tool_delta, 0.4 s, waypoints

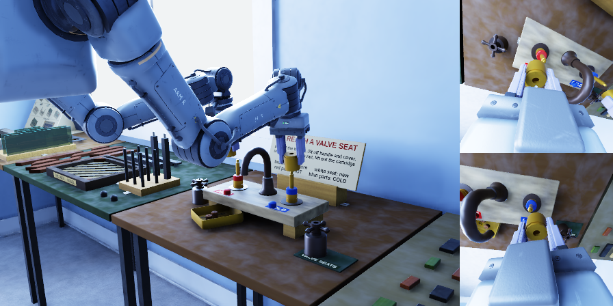R 157 292 1157, 8 99 11, 89 -2 -46, 41. L -14 289 1331, 12 99 7, 84 -6 -54, 41. Base. Camera 496, -1 23 97, 100 4 0

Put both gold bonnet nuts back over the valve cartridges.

R522491509502486498489 L515519511506487492489 B500500500
